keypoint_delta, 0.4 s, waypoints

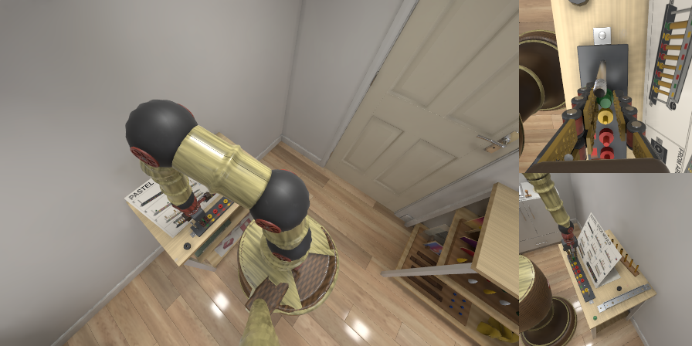R -274 909 265, 1 100 0, -75 0 66, 21. Base. Camera 1755, 0 86 51, 100 0 0

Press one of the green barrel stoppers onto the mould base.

R499504498484499514515499487 B500500500
